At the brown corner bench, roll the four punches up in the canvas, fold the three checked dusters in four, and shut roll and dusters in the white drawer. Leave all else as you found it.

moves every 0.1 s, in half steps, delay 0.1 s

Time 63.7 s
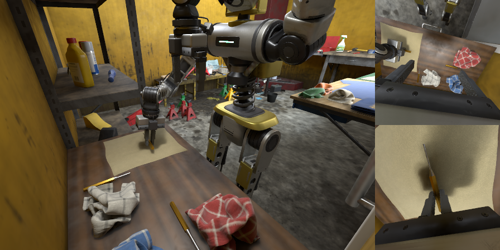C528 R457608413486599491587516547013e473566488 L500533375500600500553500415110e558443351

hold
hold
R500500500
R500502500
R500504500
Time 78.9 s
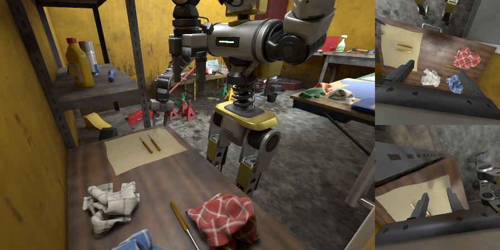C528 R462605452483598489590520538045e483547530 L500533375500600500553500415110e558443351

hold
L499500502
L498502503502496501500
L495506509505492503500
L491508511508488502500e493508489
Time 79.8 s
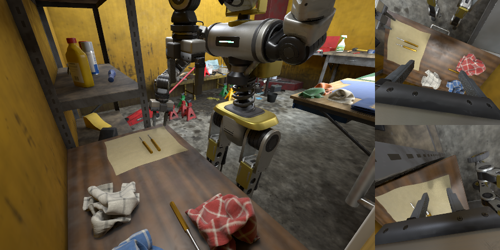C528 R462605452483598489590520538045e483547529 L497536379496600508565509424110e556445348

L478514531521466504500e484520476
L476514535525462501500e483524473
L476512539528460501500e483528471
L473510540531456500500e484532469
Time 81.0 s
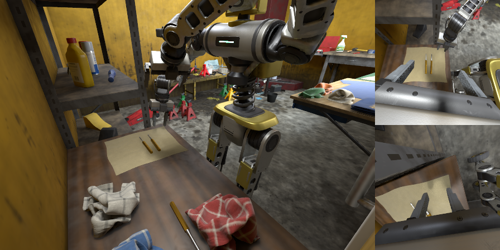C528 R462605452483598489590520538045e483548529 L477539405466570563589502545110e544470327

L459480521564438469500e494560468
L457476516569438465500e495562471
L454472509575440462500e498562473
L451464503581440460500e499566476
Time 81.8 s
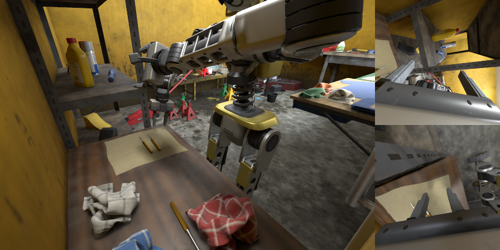C528 R462605452483598489590520538045e483547529 L456525407429518568513408537110e543495318

Re504504498 L437446435616444461500e498576496
L442456415621444464500e500578500
L449476400621444467500e501578503
L458496389619444470500e499574509
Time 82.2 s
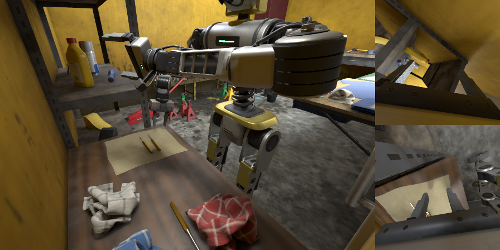C528 R462605452483598489590520538045e483548529 L442514388405492530487421440110e542515318

L472522384616446472500e503572511
L489540385609446476500
L502560393602446476500
L514572405592448477500
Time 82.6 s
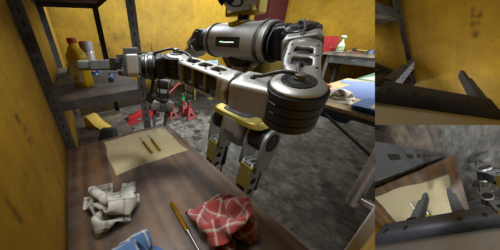C528 R462605452483598489591520538045e483548529 L438522363401506486513494401110e544530320

L524578419584450479500
L532580433576450479500
L538580446567454478500
L542576458559458480500
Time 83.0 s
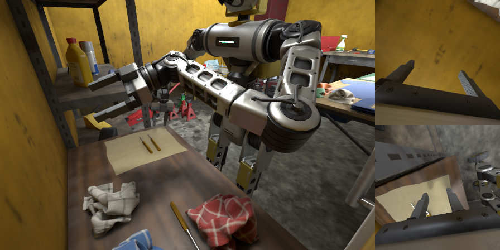C528 R462605452483598489590520538045e483548529 L444538349412533465546539420110e545538323

L543570468551460482500
L542562477544464482500
L540552485536470484500
L535542489529476487500
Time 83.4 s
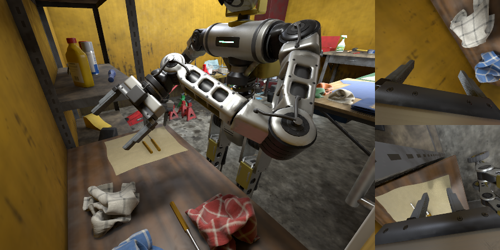C528 R462605452483598489590520538045e483548529 L455554342431561460573555459110e548546327

L529534492523480489500e507520511
L522524495515486491500e504516512
L514516499509492494500e503510507
L507508500504496498500
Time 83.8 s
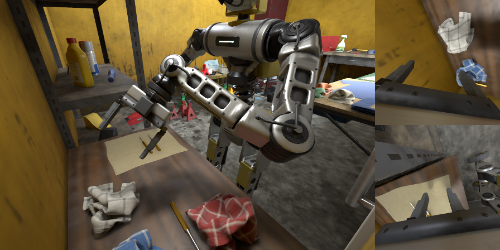C528 R462605452483598489590520538045e483548529 L459559341440570461580554474110e549549328

hold
hold
hold
L497498501e496524521
Le494548543
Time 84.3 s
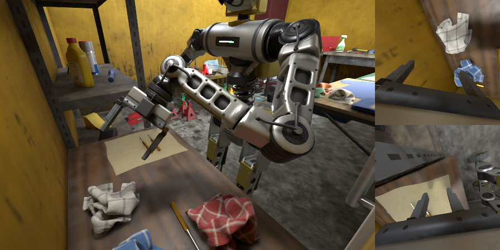C528 R462605452483598489590520538045e483548529 L460559341441571461580554475110e549550329

Le494556555
Le493552561
Le492548566
Le490544569
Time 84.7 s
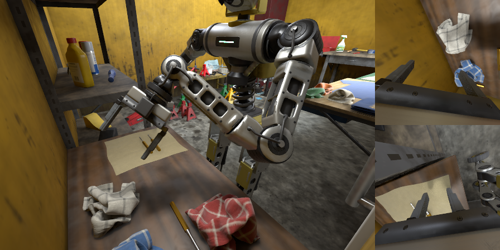C528 R462605452483598489590520538045e483548529 L460559341441571462580554475110e548563343

Le488538573
Le490528562
L503500499
hold
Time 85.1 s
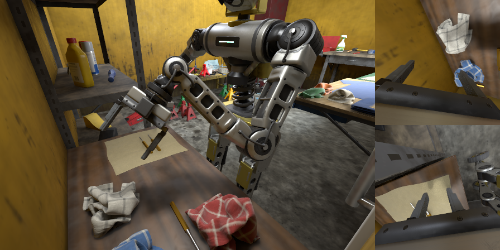C528 R462605452483598489590520538045e483548529 L460560341441571462580554475110e546569354

hold
hold
L515512498506494499492
L535528493512488496477
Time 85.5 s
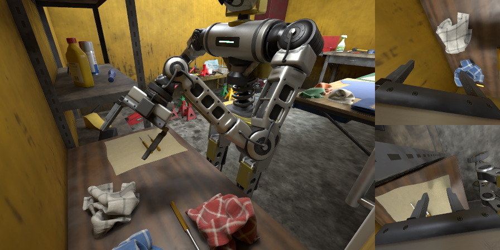C528 R462605452483598489590520538045e483548529 L460560341441571462581554476110e546569355

L555542487518484494500
L568554485523480493485
L569560486525476490500
L562558487525476490484
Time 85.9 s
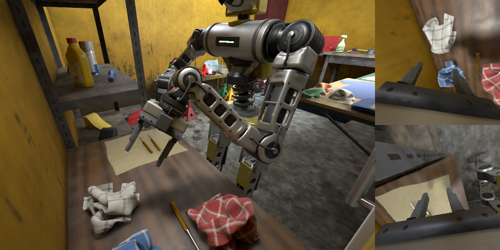C528 R462605452483598489590520538045e483548529 L473570338450579465585552495072e554573358

L552558488524476491500
L545558488524476491487
L536558487525478490500
L527556486525478487495
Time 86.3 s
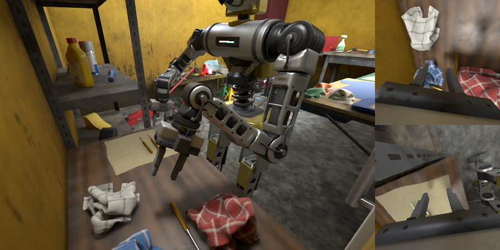C528 R462605452483598489590520538045e483548529 L484583336461588473587545520043e561577363

L520556487523480481500
L517556487521482478495
L516556489519484477500
L515554491519486477497
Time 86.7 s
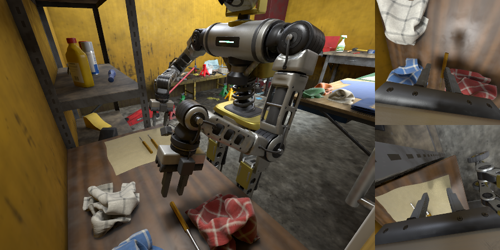C528 R462605452483598489590520538045e483548529 L489597332480597486588524541033e559577365

L510542495516488482500
L508530498513490487500
L504514500
L500504500
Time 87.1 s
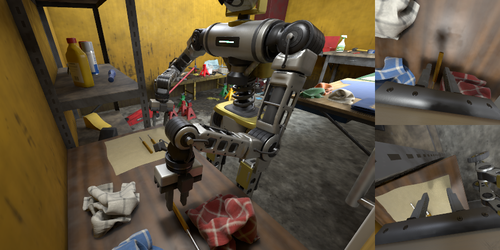C528 R462605452483598489590520538045e483548529 L491604332491599494586511549030e556576364

L500500500500500500500
L500500500
hold
L500504500
L500510500
L500512500
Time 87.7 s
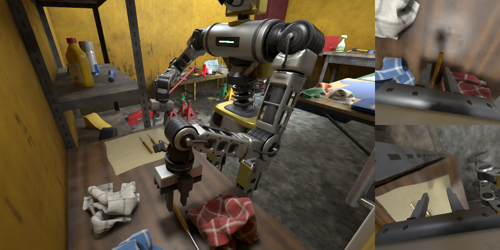C528 R462605452483598489590520538045e483548529 L491604332491599494586511549030e556576364

L500512500
L502512501
L503512499
L501510498
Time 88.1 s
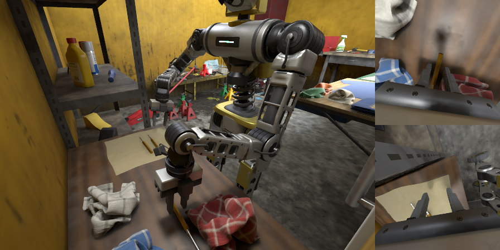C528 R462605452483598489590520538045e483548529 L491607332491599495586511549030e557577365

L501510498499500497497
L500512500
L500512500
L500512500e509502496
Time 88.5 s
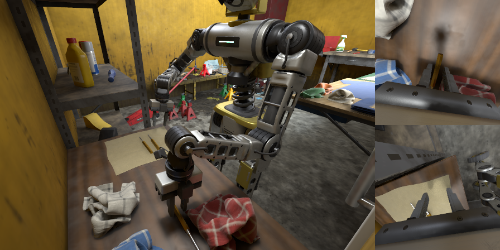C528 R462605452483598489590520538045e483548529 L491610332492600494587510549027e557577365

L500508500
hold
hold
L502500501500502500487
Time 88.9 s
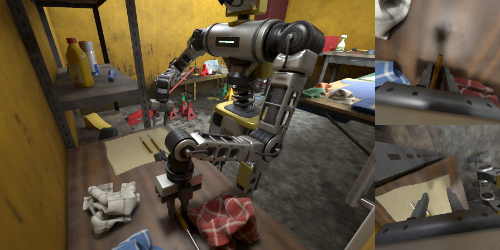C528 R462605452483598489590520538045e483548529 L491611331492600494587510549027e558577364

hold
hold
hold
L500500500500500500486
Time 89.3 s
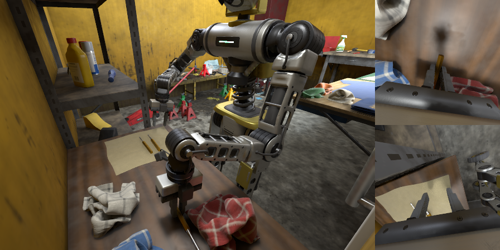C528 R462605452483598489590520538045e483548529 L491611332492600494587510548014e558577364

hold
hold
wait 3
L495488504499502502500
L491474511497506505500
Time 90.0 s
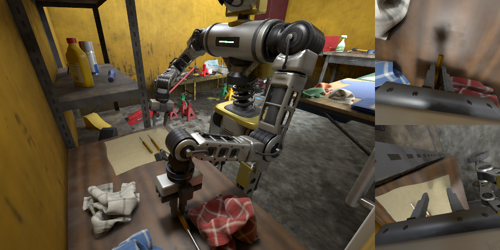C528 R462605452483598489590520538045e483548529 L491611332492600494587510548013e558577364

L487460518496510507500
L484454523494514506500
L483464524492520505500
L484480523493526503500
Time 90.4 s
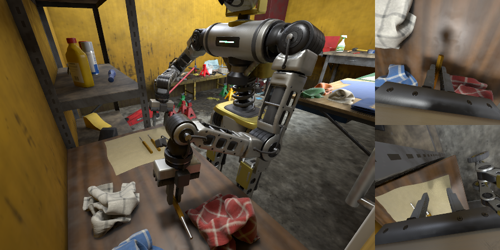C528 R462605452483598489590520538045e483548529 L488602337486599491591516537013e557577365

L485490524494530499500
L487492525494532499500
L490494524492534498500
L490494524492534498500
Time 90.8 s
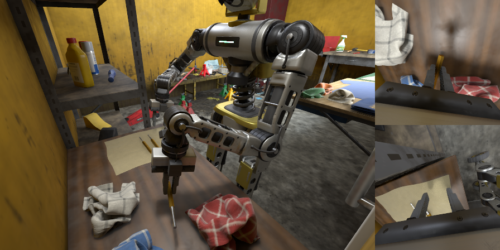C528 R462605452483598489590520538045e483548529 L485600342485598489598517513013e557577364

L489494526494534499500
L490496527495534497500
L493496526493534496500
L493496526492534498500
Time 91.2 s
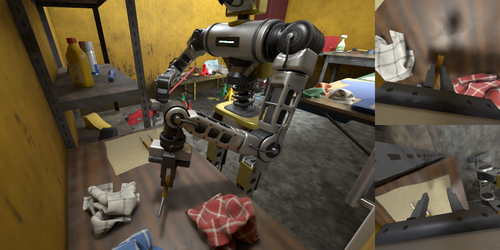C528 R462605452483598489590520538045e483548529 L483599347484598489598515490013e557576363

L493496526492536498500
L493496526494536499500
L492496528494534499500
L492498528492534498500e497494486
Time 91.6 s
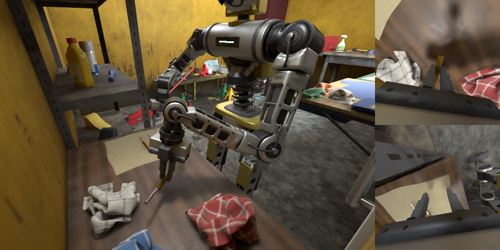C528 R462605452483598489590520538045e483548529 L482598353482598488592512463013e557576361

L495498527493534496500
L495498527495534497500
L494498529494534499500
L493498531492534498500
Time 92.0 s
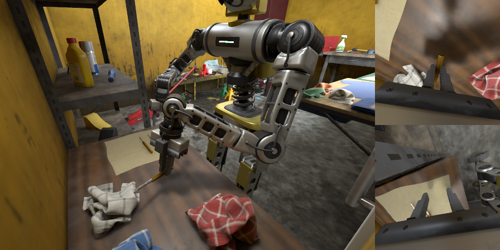C528 R462605452483598489590520538045e483548529 L480598360481597487578507437013e556574358

L493498531492534498500
L493498531492534498500
L493498531494534499500
L493498534495534497500
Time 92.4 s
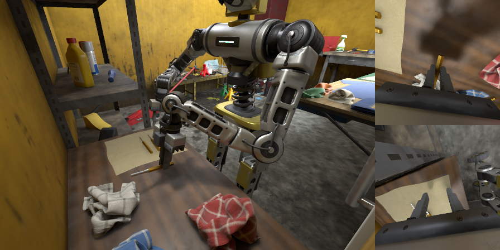C528 R462605452483598489590520538045e483548529 L478598367480597487559501419013e554573357

L495500535493534496500
L494500536493534496500
L496500537494534494500
L496500540494534494500
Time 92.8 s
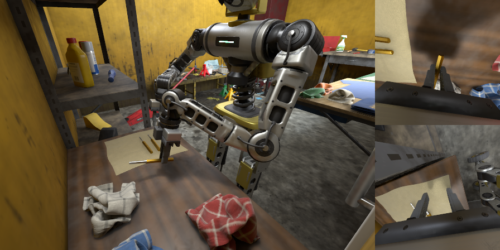C528 R462605452483598489590520538045e483548529 L477598375480597487535495407013e551572357

L497500543493536496500
L499500544493536496500
L499500544495534497500
L499500544496534495500
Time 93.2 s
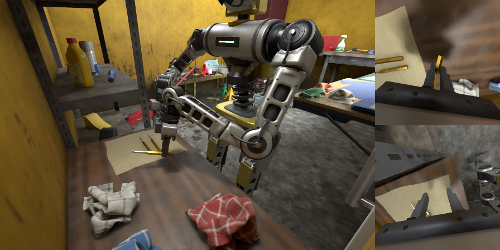C528 R462605452483598489590520538045e483548529 L477598384480597488509490401013e547571358

L499500544494534494500
L499500544493534496500
L499500544493534496500
L499502544493534496500
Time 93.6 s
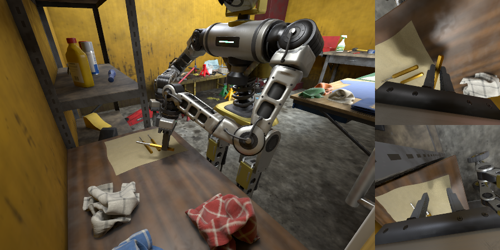C528 R462605452483598489590520538045e483548529 L477598393480597489486486402013e544570360

L497502543493534496500
L495502542496534495500
L495502539496534495500
L495502539493534496500
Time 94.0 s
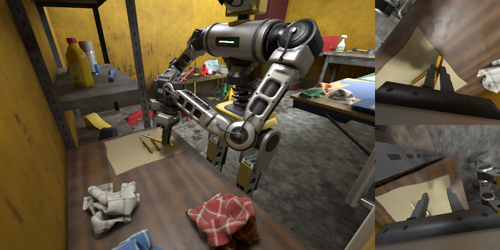C528 R462605452483598489590520538045e483548529 L476599403481598489457482412013e538567363

L494504536493534496500
L491502534494534494500
L488502530494534494500
L487504529496534495500
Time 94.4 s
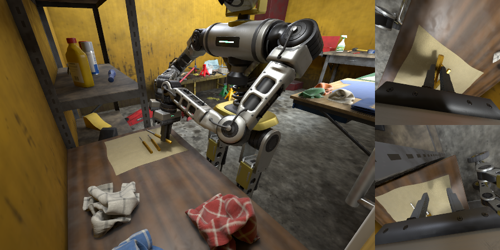C528 R462605452483598489590520538045e483548529 L474600410483598489437480425013e533565366

L483510527500534493500
L483518524502532489500
L485524517502528489500
L489526510501524491500
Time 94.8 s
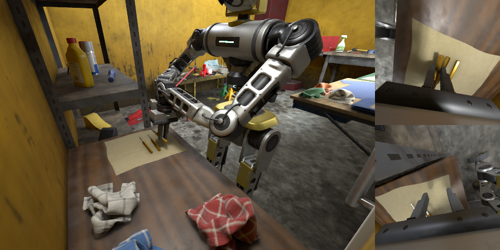C528 R462605452483598489590520538045e483548529 L470604416488599492418485445013e528562369

L492522505501514494500
L497516501501504498500
L498508499
hold
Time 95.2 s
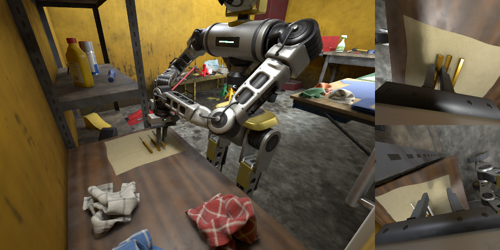C528 R462605452483598489590520538045e483548529 L469608416489599494414488450013e527561370

hold
L500500500
hold
L501502498
L502504501
L502506501
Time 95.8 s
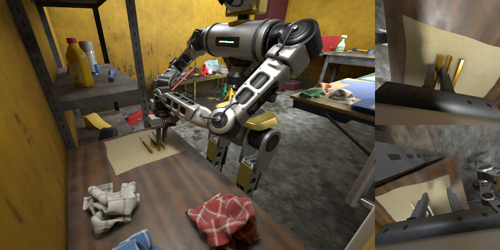C528 R462605452483598489590520538045e483548529 L469608416489599494414488450013e527561370

L502506501
L500506500
L500504500
L502504501
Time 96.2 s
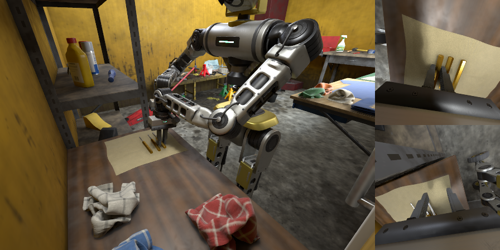C528 R462605452483598489590520538045e483548529 L470610416489599494414488450013e528562370

L502506501
L502506501
L500504500498502499500
L501504498
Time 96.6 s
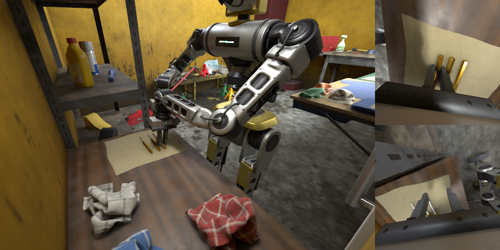C528 R462605452483598489590520538045e483548529 L470611416489599494414488450013e528562370

hold
hold
hold
L503502499498500499504
L503502502498500499510
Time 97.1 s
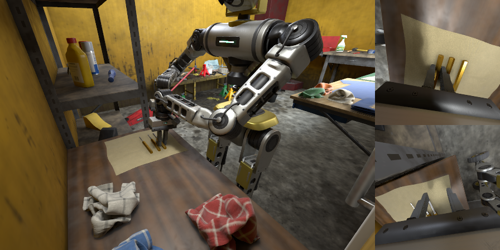C528 R462605452483598489590520538045e483548529 L470611416489599493414487451013e528562370

L503502502499500497506
L503498502500498500497
L502494501
L501488498499498502500
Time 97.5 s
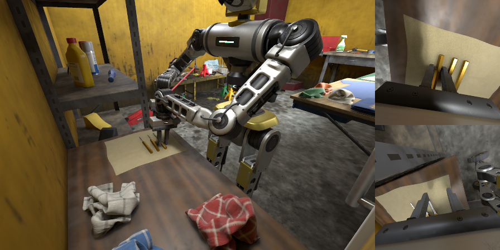C528 R462605452483598489591520538045e483548529 L471610417490599493414488450020e528562371

L503470495497492505500
L505454491496486510500
L506460487498480511500
L507476481501474510503e508502484
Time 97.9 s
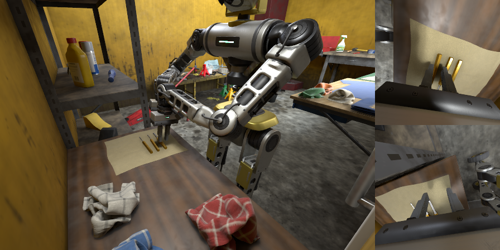C528 R462605452483598489590520538045e483548529 L471603415485598491419482444020e528562369

L509486477502472508500
L508488472504472509500
L508490468505470508500
L508490460505470508500
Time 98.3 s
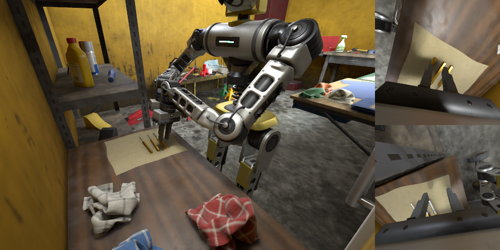C528 R462605452483598489590520538045e483548529 L473600410480597489434479428023e531564365

L507492455504470509500
L507492450504470509503
L509492444504470509500
L507494439505470508500
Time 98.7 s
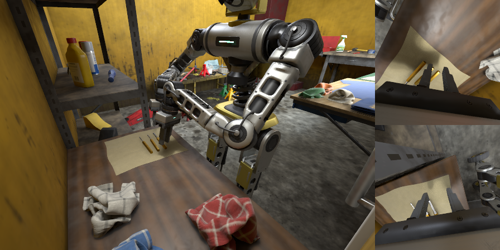C528 R462605452483598489590520538045e483548529 L475598398476596487457477413026e539567358

L506496433505470508500
L505494428504470509500
L508494423504470509500
L506496417504472509503
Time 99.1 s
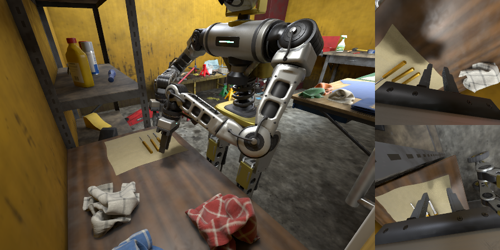C528 R462605452483598489590520538045e483548529 L476597384473595485477478405026e545567353

L506498410504472509500
L507498405505470508500
L507496401504470509500
L507498401504472509500
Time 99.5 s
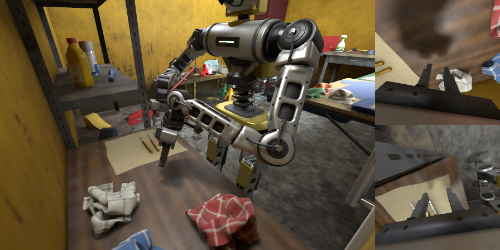C528 R462605452483598489590520538045e483548529 L478596361470594481503481402029e557567343

L506500414503476507500
L504500437502482504500
L502500466501492503500
hold
